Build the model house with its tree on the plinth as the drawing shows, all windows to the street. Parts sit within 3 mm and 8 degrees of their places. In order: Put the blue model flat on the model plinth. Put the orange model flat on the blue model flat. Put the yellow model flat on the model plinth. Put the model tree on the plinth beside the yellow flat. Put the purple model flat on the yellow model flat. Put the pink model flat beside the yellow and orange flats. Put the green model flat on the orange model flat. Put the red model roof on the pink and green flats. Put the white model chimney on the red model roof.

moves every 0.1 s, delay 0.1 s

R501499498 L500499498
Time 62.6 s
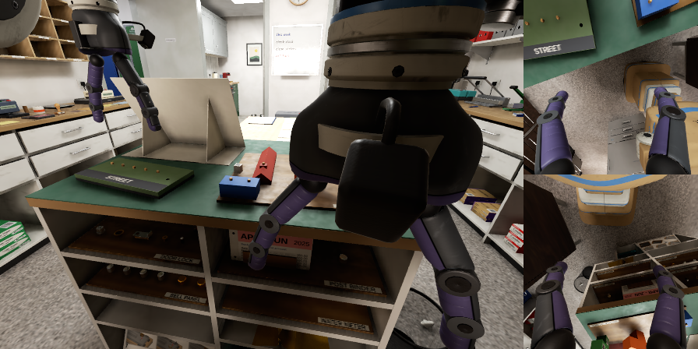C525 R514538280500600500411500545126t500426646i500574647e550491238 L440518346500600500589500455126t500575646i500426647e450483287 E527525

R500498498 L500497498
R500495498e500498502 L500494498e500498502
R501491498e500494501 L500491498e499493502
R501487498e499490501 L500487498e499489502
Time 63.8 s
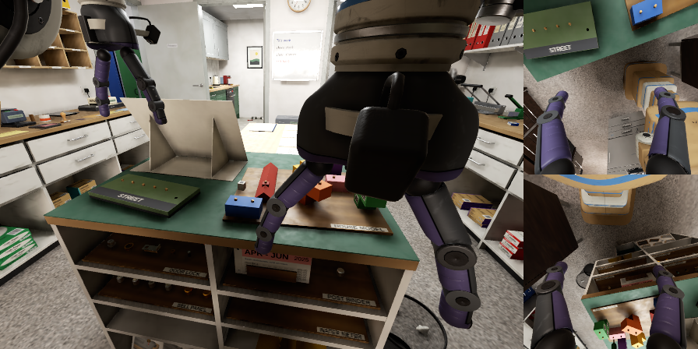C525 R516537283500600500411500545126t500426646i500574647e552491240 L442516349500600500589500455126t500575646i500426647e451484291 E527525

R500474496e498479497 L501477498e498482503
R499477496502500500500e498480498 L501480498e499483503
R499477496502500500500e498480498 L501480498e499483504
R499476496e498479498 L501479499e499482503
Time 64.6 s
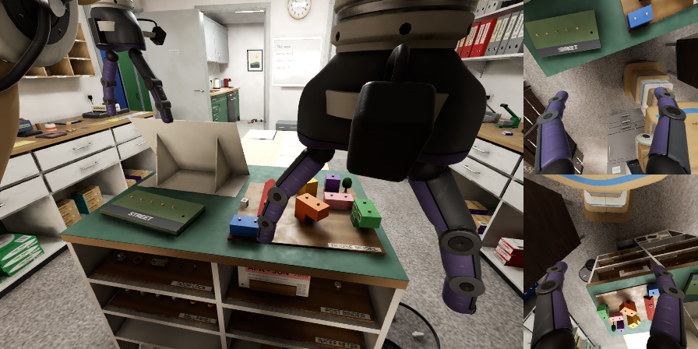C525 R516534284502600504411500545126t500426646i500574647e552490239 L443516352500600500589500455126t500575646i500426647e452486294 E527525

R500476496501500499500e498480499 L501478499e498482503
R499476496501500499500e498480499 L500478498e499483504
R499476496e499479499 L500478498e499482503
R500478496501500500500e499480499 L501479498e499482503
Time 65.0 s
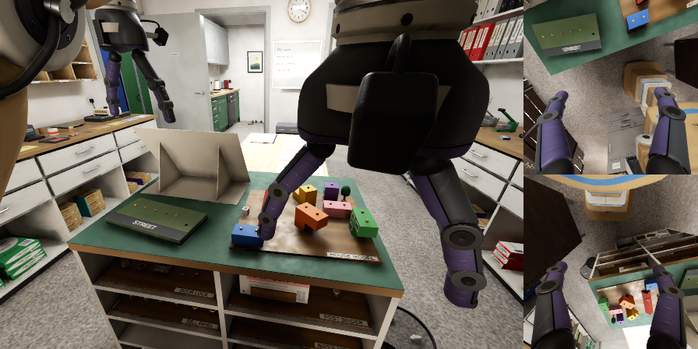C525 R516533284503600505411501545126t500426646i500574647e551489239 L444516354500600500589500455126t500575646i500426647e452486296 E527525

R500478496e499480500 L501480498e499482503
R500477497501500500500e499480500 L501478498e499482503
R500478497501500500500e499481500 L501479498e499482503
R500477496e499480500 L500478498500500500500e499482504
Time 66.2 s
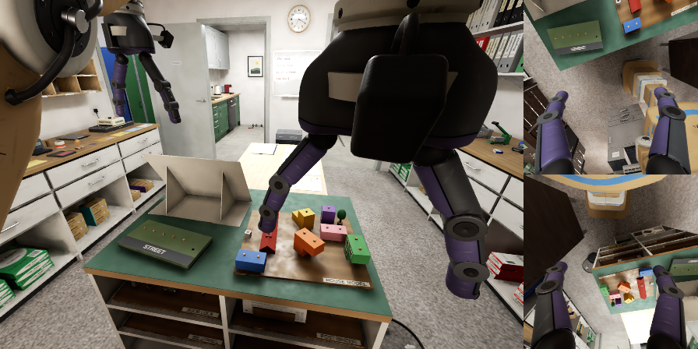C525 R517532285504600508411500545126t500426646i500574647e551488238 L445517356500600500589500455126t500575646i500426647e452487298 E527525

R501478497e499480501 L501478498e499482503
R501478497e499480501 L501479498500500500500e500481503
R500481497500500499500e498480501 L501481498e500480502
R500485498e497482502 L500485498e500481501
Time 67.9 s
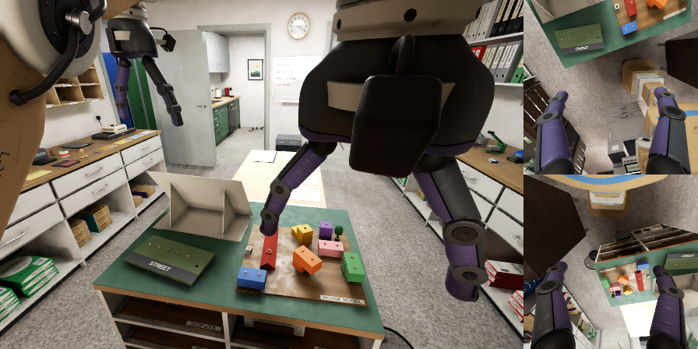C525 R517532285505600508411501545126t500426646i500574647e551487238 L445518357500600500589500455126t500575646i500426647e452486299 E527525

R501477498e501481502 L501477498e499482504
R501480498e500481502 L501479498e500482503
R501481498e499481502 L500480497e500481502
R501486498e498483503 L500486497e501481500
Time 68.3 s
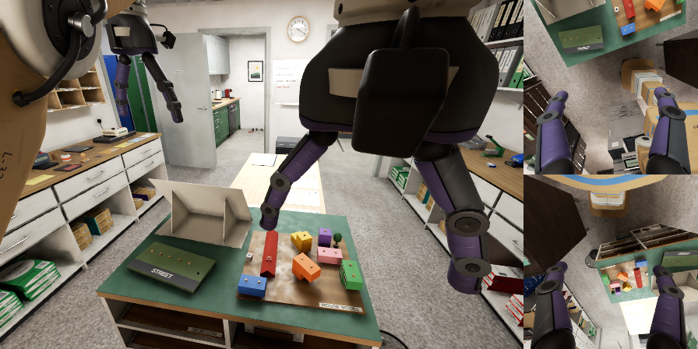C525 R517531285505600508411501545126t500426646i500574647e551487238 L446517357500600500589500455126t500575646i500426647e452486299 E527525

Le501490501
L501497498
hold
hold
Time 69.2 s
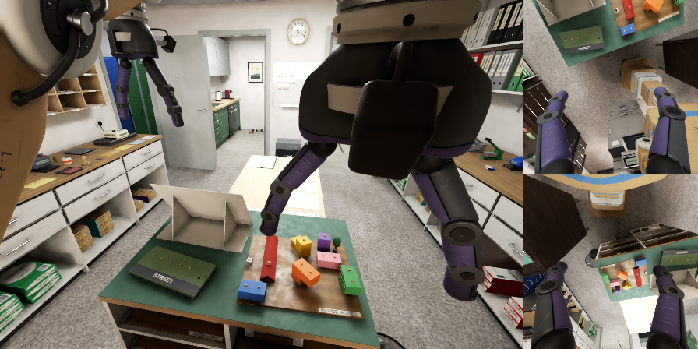C525 R517533286504600508412499547126t500426646i500574647e551488238 L446518357500600500589500455126t500575646i500426647e453487299 E527525

R500498501499513503500
R500497502499518505500e505503506
R500496503500523506500
R501496504499526507500e507503505
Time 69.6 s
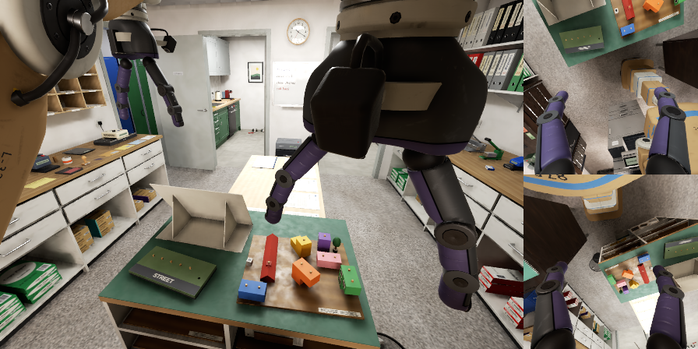C525 R517533287500600507425496566126t500426646i500574647e552489239 L446519357500600500589500455126t500575646i500426647e453487299 E527525

R501495505498530508500e509505507
R501495507497535509500e509505507
R502495509496538509500e509504507
R502494511496541510500e510504507
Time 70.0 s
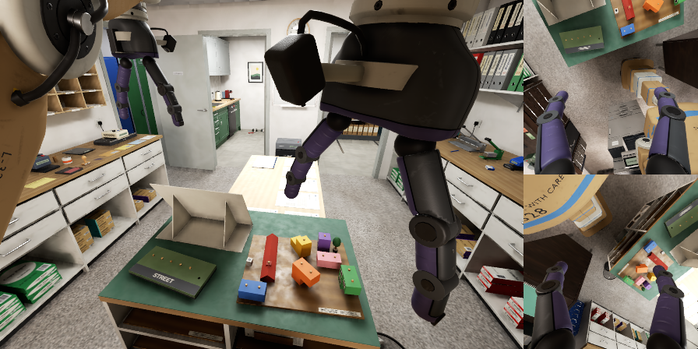C525 R516531291491599505465492593126t500426646i500574647e556490241 L446518357500600500589500455126t500575646i500426647e453487299 E527525

R503493513494545511500e511504507
R504493515492549512500e512505507
R505493517491552513500e512506507
R507492519489554513500e512506507
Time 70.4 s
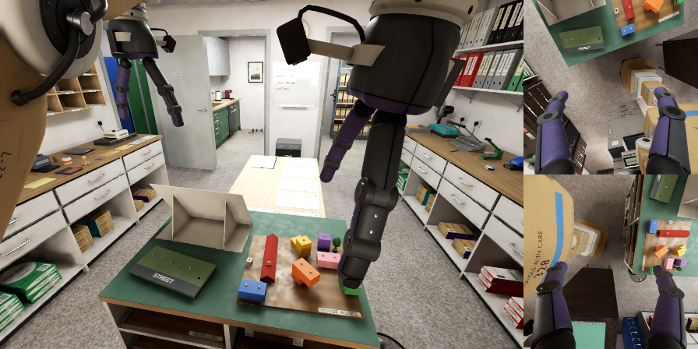C525 R517528298478597505535503594126t500426646i500574647e561491243 L445518357500600500589500455126t500575646i500426647e453487299 E527525

R509492520487556514500e513506508
R512492523484559516500e515507508
R515493525482560517500e515508508
R518494525481560517500e514508507
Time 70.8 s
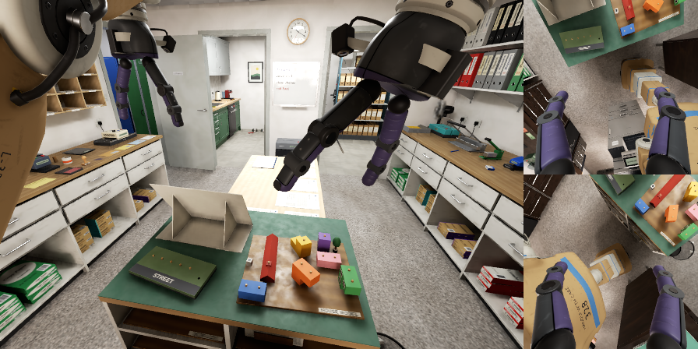C525 R521525308462592509589533533126t500426646i500574647e567494246 L445518357500600500589500455126t500575646i500426647e453487298 E527525

R520495527478562517500e514508507
R524496528476562519500e514510507
R527497528475562520500e515510507
R531499528474563521500e515511507
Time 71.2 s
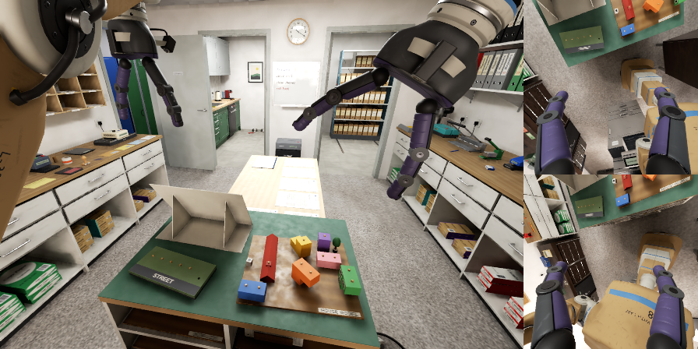C525 R530524321451585519562550440126t500426646i500574647e573497248 L445518357500600500589500455126t500575646i500426647e452487298 E527525

R534501528473562522500e514511507
R537503527471562525500e515513507
R539505524471560525500e514512506
R543508523471560526500e514513506
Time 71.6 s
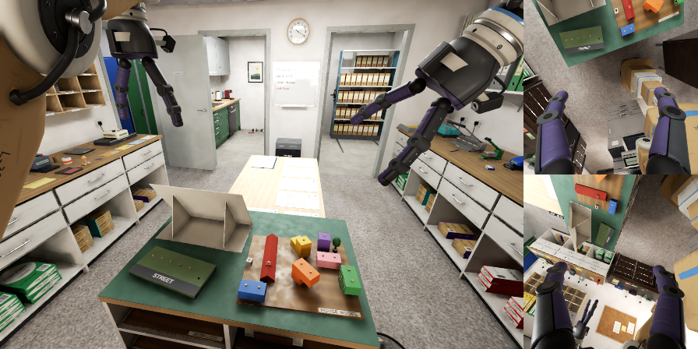C525 R545525334446578533470519406126t500426646i500574647e579502250 L445519357500600500589500455126t500575646i500426647e452487298 E527525

R545510521472559527500e513514506
R547513518472558528500e513514506
R546514514473555528500e512513506
R546516511474553527500e511513506
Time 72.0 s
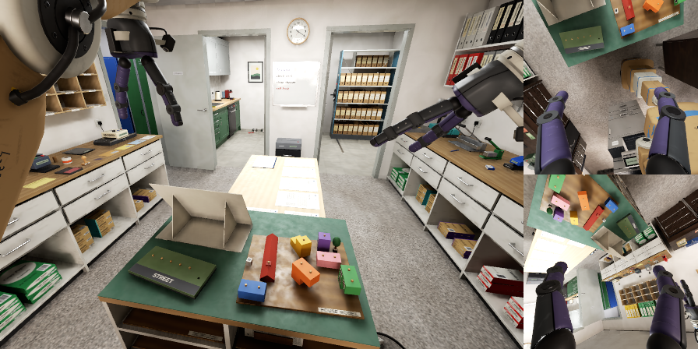C525 R565530344449573546414461467126t500426646i500574647e586506252 L445518357500600500589500455126t500575646i500426647e452487298 E527525

R546517508476551526500e510514505
R545519505477550527500e510514505
R543520502479548526500e509514504
R541519499481545524500e508513504
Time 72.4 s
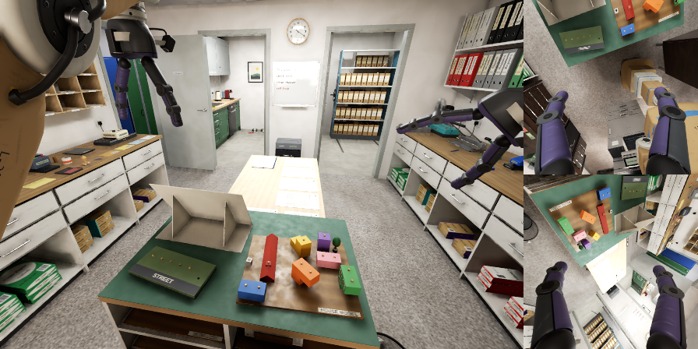C525 R584538349458572555442432545126t500426646i500574647e590511252 L445518357500600500589500455126t500575646i500426647e452487298 E527525

R539520497482543523500e508513504
R537519495484540522500e507513504
R532519493487536520500
R529517492488533518500
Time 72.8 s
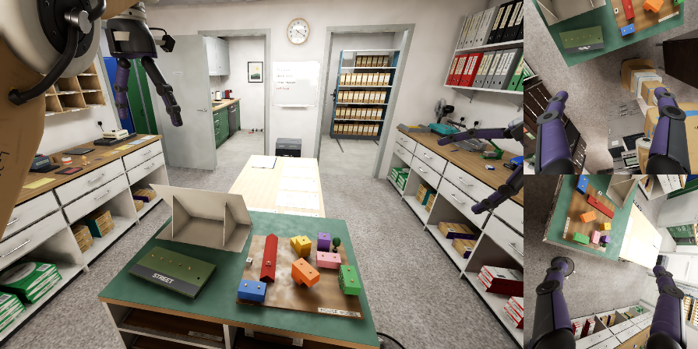C525 R602547349469574559506440580126t500426646i500574647e594515253 L445518357500600500589500455126t500575646i500426647e452487298 E527525

R527517490489530516500e504512504
R522515491491527514500e505508502
R519512491492523512500e504507501
R515510491494519510500e502508503
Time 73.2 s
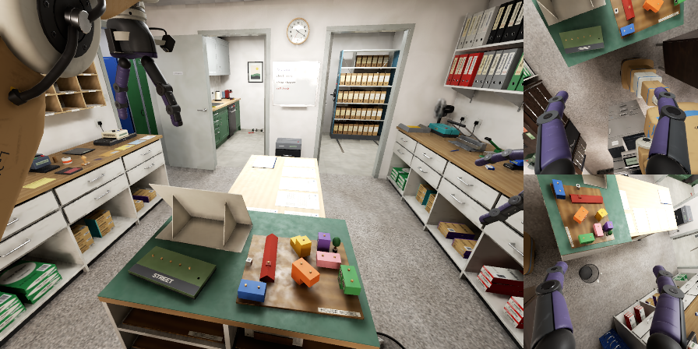C525 R613554347476577559553459574126t500426646i500574647e597518253 L445518357500600500589500455126t500575646i500426647e452487298 E527525

R512508491496515507500e501507502
R508506493496512505500e501506502
R504503494497507503500e500505503
R501501495499503501500
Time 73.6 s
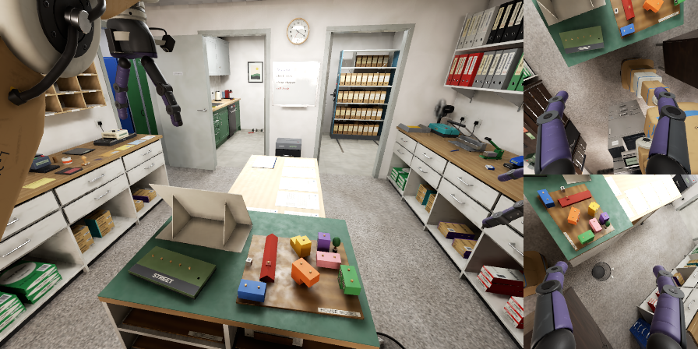C525 R618557345480579558572471563126t500426646i500574647e597519253 L445518357500600500589500455126t500575646i500426647e452487298 E527525

hold
hold
R498499497
hold
B500501500
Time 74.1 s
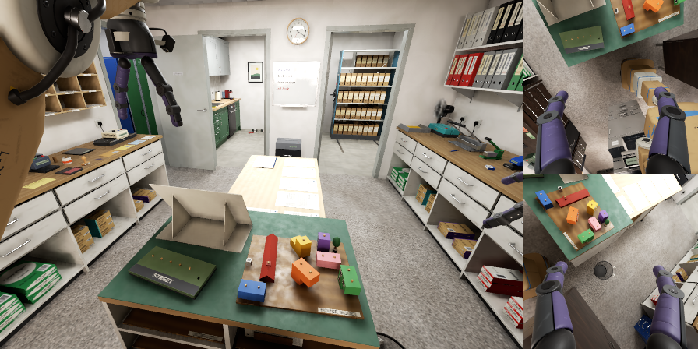C525 R619558345481579558573471563126t500426646i500574647e597519253 L445518357500600500589500455126t500575646i500426647e452487298 E527525

B501506501
B502512503
B502518505
R495499499500500500500 B503525506
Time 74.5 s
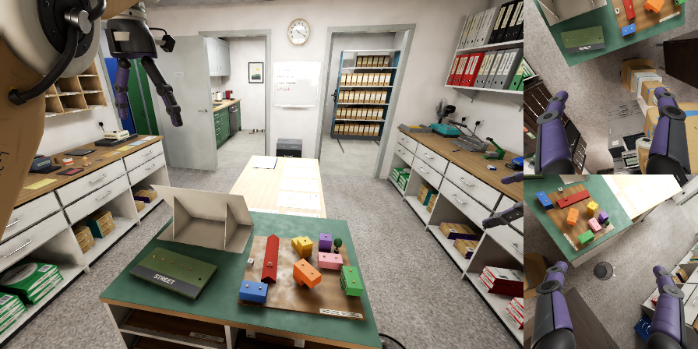C525 R619558345481579559573471563126t500426646i500574647e595519255 L445518357500600500589500455126t500575646i500426647e450487299 E527525

B504531507
B504537509
B505543511
B506548512
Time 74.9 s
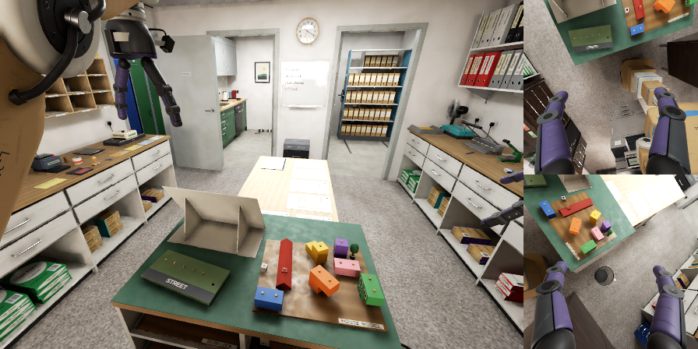C525 R619558345480579559573472563126t500426646i500574647e594519255 L445518357500600500589500455126t500575646i500426647e449487300 E527525

R497499497 B506552513
B507557513
B507560514
B507565516
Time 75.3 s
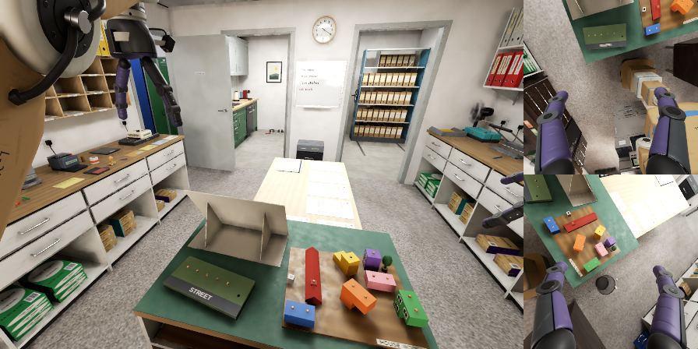C525 R619558345480579559573472563126t500426646i500574647e594519256 L445518357500600500589500455126t500575646i500426647e448487300 E527525

B508567517
B508569517
B508570517
B509573517
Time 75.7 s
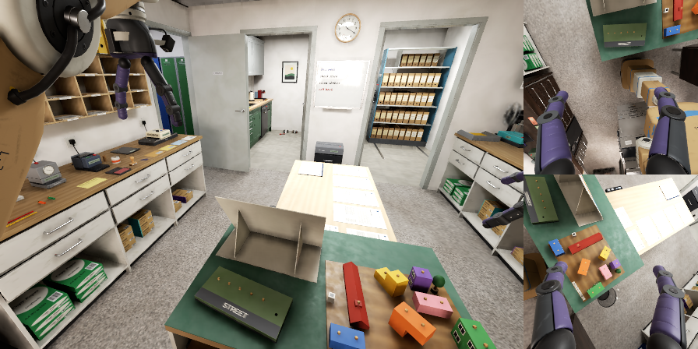C525 R619558344480579558573472563126t500426646i500574647e594519256 L445518357500600500589500455126t500575646i500426647e448487300 E527525

B509573517
B508574518
B508572518
B508570517
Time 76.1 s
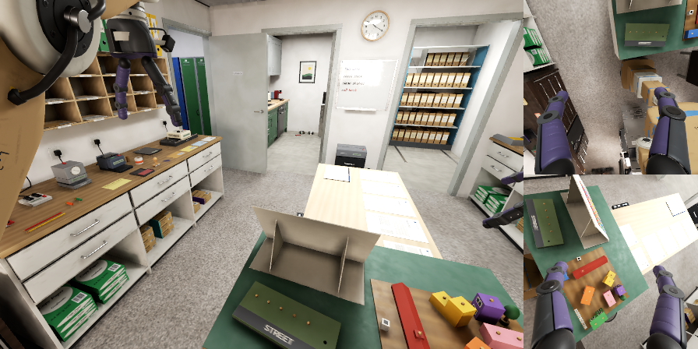C525 R619558344481579558573472563126t500426646i500574647e594519255 L445519356500600500589500455126t500575646i500426647e448487299 E527525

B508570517
B508569517
B507564515
B507562515
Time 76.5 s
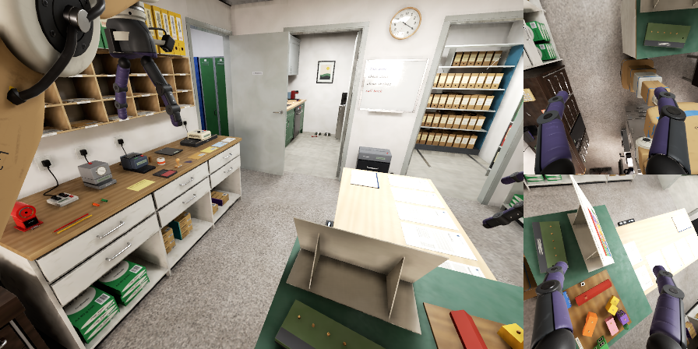C525 R619558344480579558573472563126t500426646i500574647e594519255 L445518356500600500589500455126t500575646i500426647e449487300 E527525

B507557514
B506553513
B505547511
B505543510
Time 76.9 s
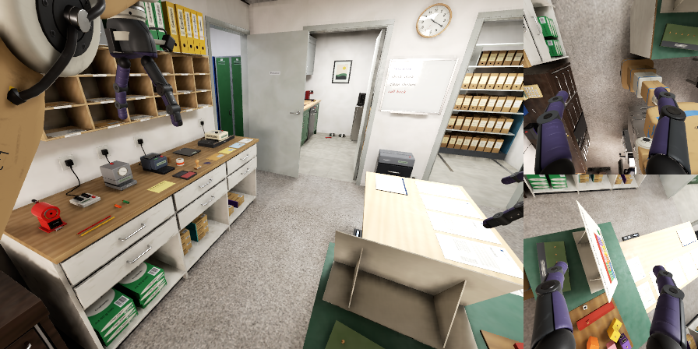C525 R619558344481579558573471563126t500426646i500574647e596519254 L445518356500600500589500455126t500575646i500426647e450487298 E527525

B505537509
B504531508
B503526506
B502519504
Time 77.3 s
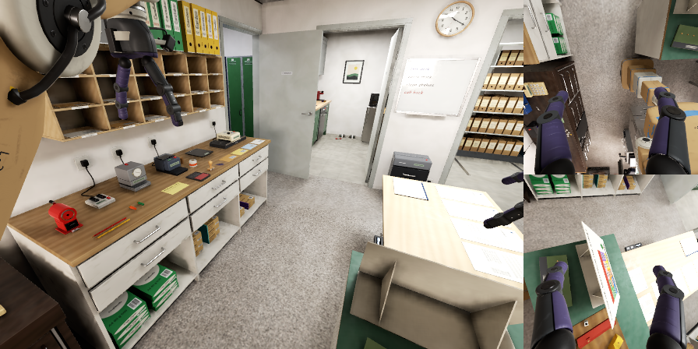C525 R619558344481579558573472563126t500426646i500574647e597519253 L445518356500600500589500455126t500575646i500426647e452487298 E527525

B502512503
B501506502
hold
hold
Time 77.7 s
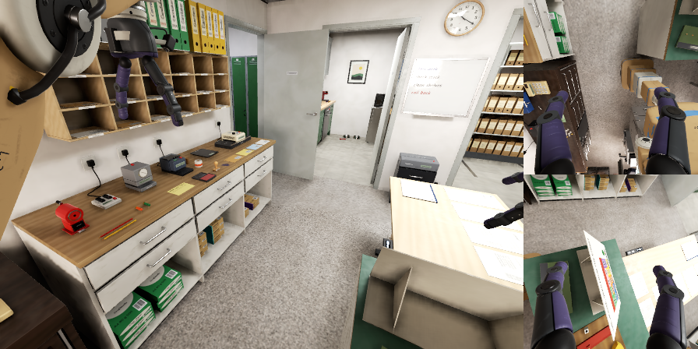C525 R619558344481579558573471563126t500426646i500574647e598519252 L446518356500600500589500455126t500575646i500426647e453487297 E527525

hold
hold
hold
hold
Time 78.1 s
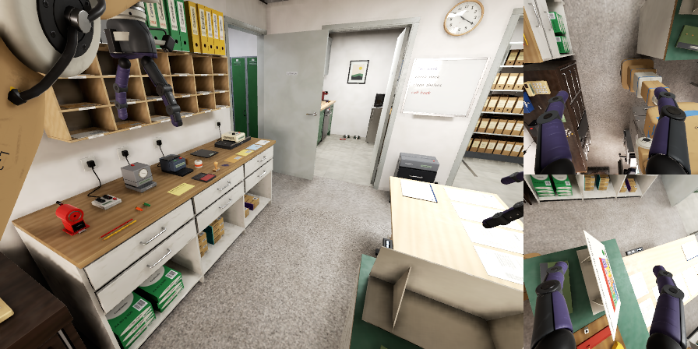C525 R619558345480579558573471563126t500426646i500574647e597519253 L445518357500600500589500455126t500575646i500426647e452487298 E527525

hold
hold
E489505
E464517
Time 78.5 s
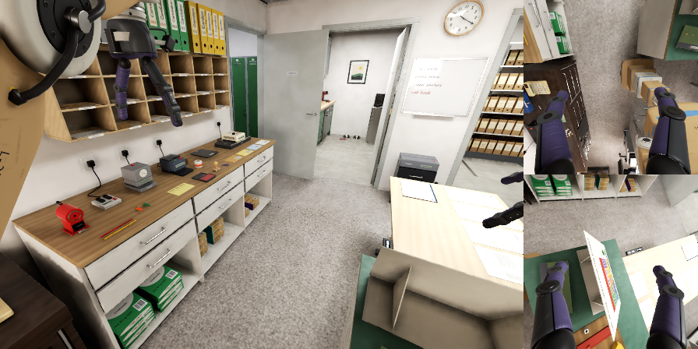C525 R619558345480579558572472563126t500426646i500574647e597519253 L445518356500600500589500455126t500575646i500426647e452487298 E527525

E431533
E399549
E376560
E365564
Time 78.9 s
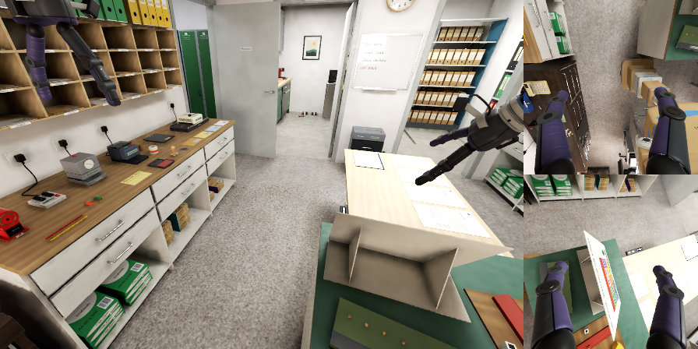C534 R578554376464579550550472582126t500426646i500574647e585515283 L408515335500600500599500484126t500575646i500426647e433484281 E509533

E369562
E388553
E418539
hold
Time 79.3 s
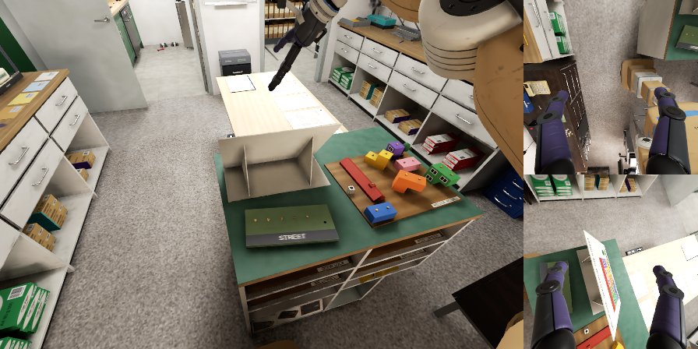C548 R490549398443579524501472596126t500426646i500574647e544510322 L366510276500600500593500537126t500575646i500426647e414478242 E478548

hold
hold
hold
hold
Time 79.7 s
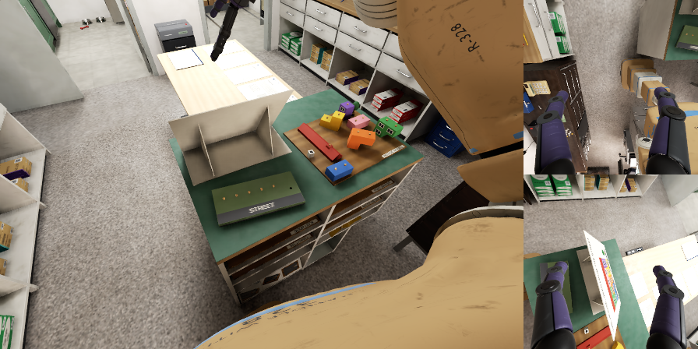C551 R471548397441579517490472595126t500426646i500574647e534509327 L362509261500600500588500547126t500575646i500426647e414477233 E472551

hold
hold
R512511496t500509500i500491500e506503504
R524523495t500512500i500488500e521503509
R535530493499500498500t500511500i500489500e539504514
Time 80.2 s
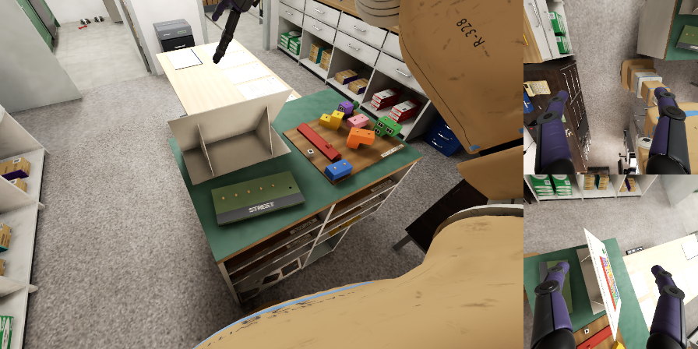C551 R475553397441578518490471595115t500434647i500565647e539509329 L362509261500600500588500547126t500575646i500426647e414477234 E472551

R542531492499499497500t500508499i500490499
R546530491499499496500t500506500i500489500
R547528491499499495500t500505500i500489500
R546527491499498494500t500506500i500489500
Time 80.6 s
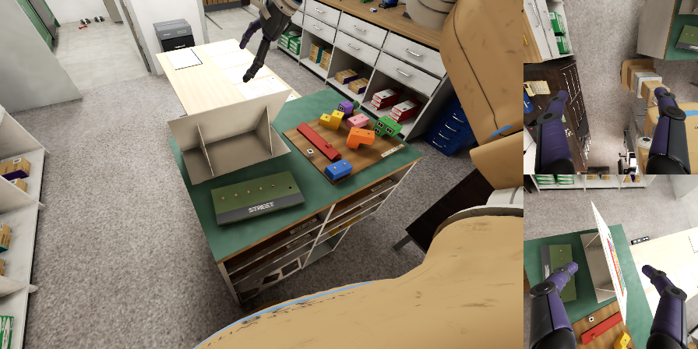C551 R494566394445582517488472595093t500443646i500552647e562513334 L362508261500600500588500547126t500575646i500426647e413477233 E472551

R546525492499498493500t500507500i500496500
R546524493498498492500t500508500i500496500
R546523493498497491500t500501500i500498500
R546524492499497489500t500505501i500483499
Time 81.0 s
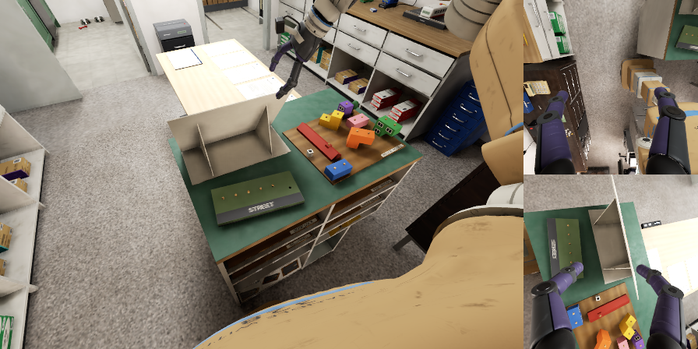C551 R514578392454588514482476595079t500451646i500546647e574516333 L362508261500600500588500547126t500575646i500426647e413477233 E472551

R546524492499498488500t500501500i500499500
R546526493499497486500t500503500
R544527493499496485500t500502499
R542529493500497484500e499502501
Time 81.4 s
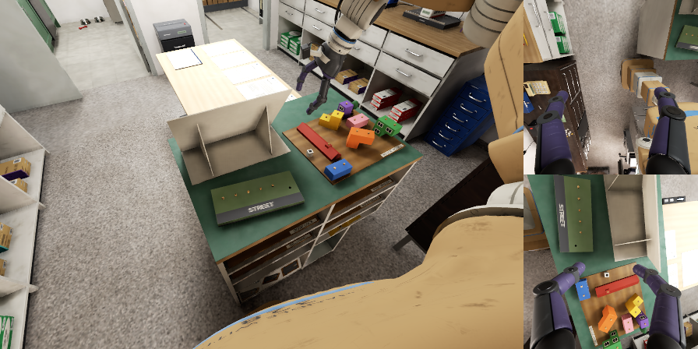C551 R534590390471595511473481594074t500454646i500544647e579518333 L362508261500600500588500547126t500575646i500426647e413477234 E472551

R541531493500497483500e498502501
R538533494501496483500
R536535494501496482500
R533539494501496482500e492520507
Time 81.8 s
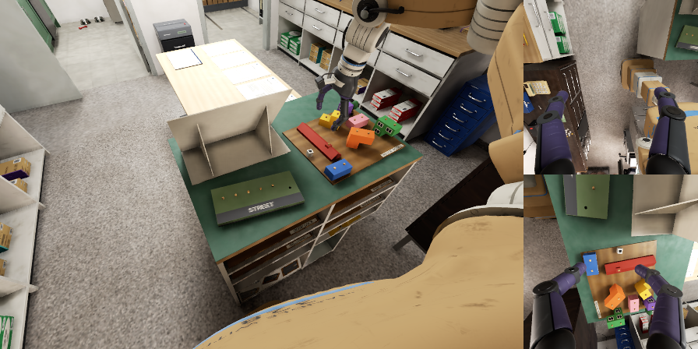C551 R552605388495599510464488593073t500455646i500545647e580520333 L362508261500600500588500547126t500575646i500426647e413478234 E472551

R530541495502496482500e491523507
R527543495503497483500e490528507
R524546495503497484500
R519547495503497487500e486536506
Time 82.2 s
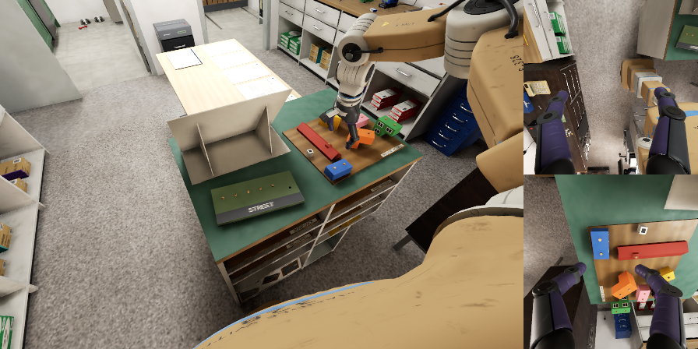C551 R565625386519597513457496590074t500455646i500545647e577531336 L362508261500600500588500547126t500575646i500426647e413478234 E472551

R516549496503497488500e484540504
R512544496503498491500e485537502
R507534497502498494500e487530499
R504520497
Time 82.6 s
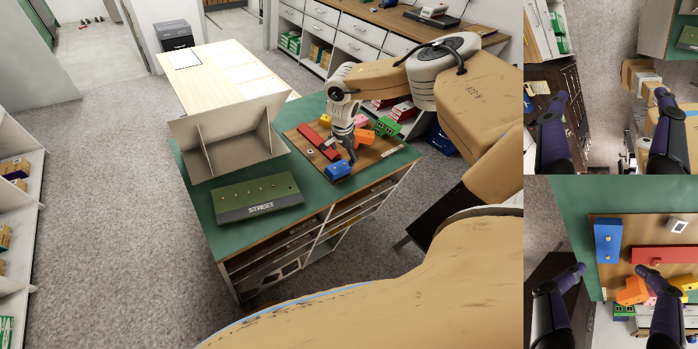C551 R571644385532593517454500589074t500455646i500545647e572546336 L362508261500600500588500547126t500575646i500426647e413477233 E472551

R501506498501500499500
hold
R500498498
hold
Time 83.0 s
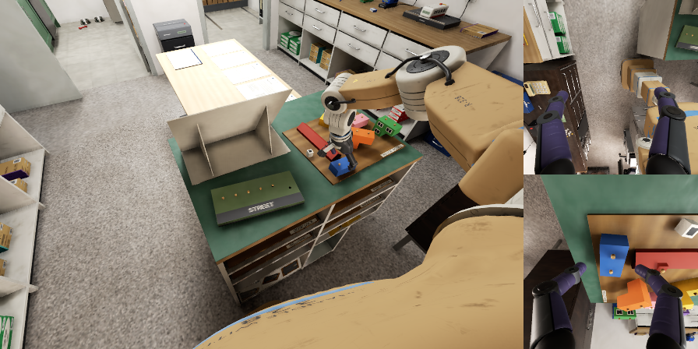C551 R572646385533593517454500589074t500455646i500545647e571548336 L362508261500600500588500547126t500575646i500426647e413477233 E472551

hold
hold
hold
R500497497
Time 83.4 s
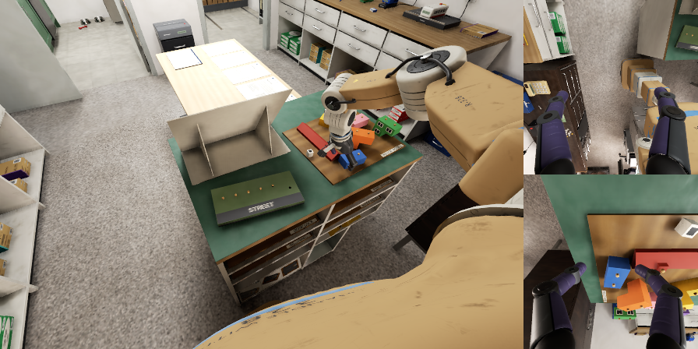C551 R572646385533593517454500589074t500455646i500545647e571548336 L362508261500600500588500547126t500575646i500426647e413477233 E472551

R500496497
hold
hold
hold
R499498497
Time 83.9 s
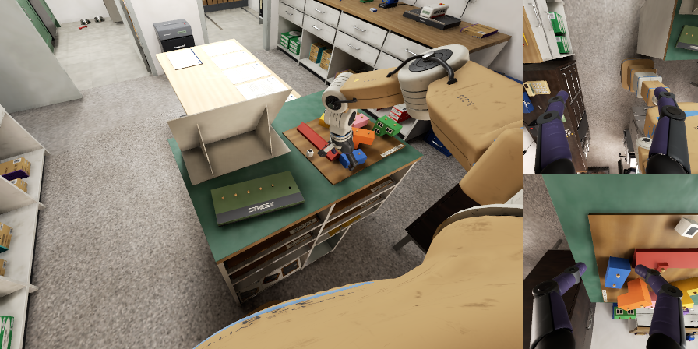C551 R572645385533593517454500589074t500455646i500545647e572548336 L362508261500600500588500547126t500575646i500426647e413477234 E472551

R498496495
R497494491
R495491485
R495488480e505488501
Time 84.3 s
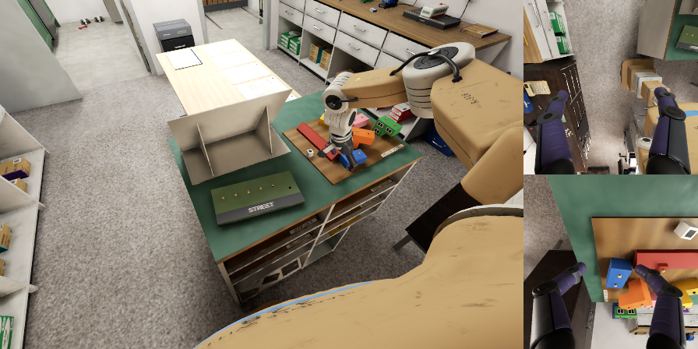C551 R570644382533593518453500589074t500455646i500545647e574546336 L362508261500600500588500547126t500575646i500426647e413477233 E472551

R496486474499501499500e505483500
R496484469e506484500
R498483464e510484499
R501483461e512484497
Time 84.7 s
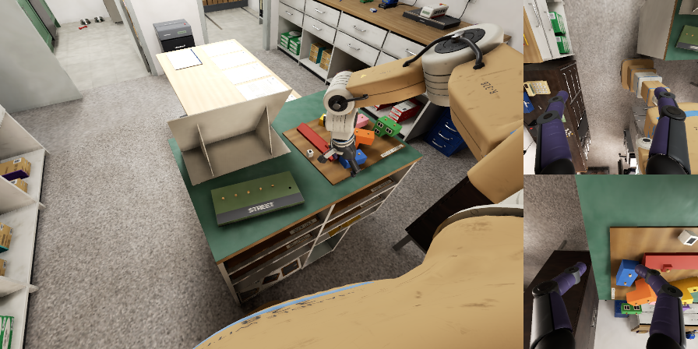C551 R568638369534593517454500589074t500455646i500545647e579538335 L362509261500600500588500547126t500575646i500426647e413477234 E472551

R503483460e511485496
R505482460e510485496
R506484463e509488496
R505486467500500500500e508489496
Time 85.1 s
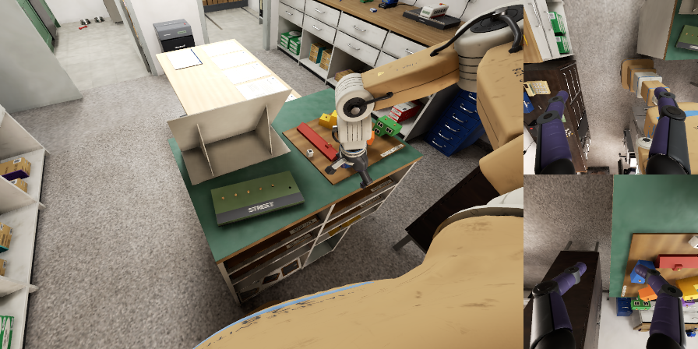C551 R570631353533593517454500589074t500455646i500545647e586532333 L362509261500600500588500547126t500575646i500426647e413478234 E472551

R505489473e505491497
R504491480499500500500
R502494488
hold
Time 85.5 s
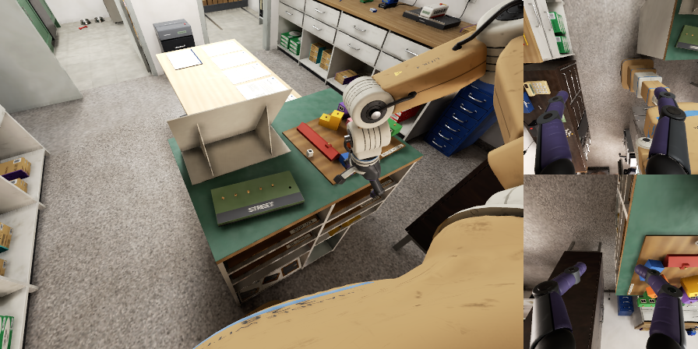C551 R572628345533593517453500589074t500455646i500545647e588529332 L362508262500600500588500547126t500575646i500426647e413478234 E472551

R500498498500500500500
hold
hold
B500500501
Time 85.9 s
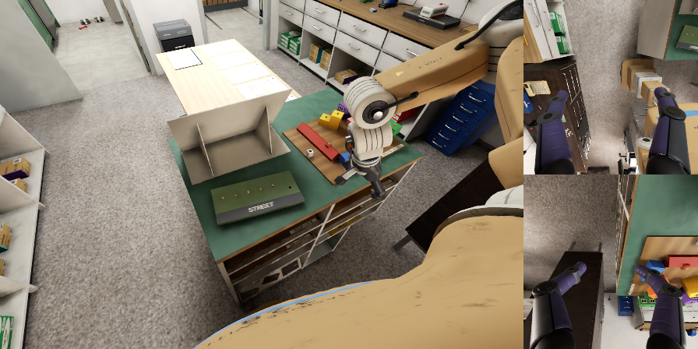C551 R572627345533593517453500589074t500455646i500545647e589529332 L362508262500600500588500547126t500575646i500426647e413478234 E472551

B498496507
B496489517
B493482530
B490475542
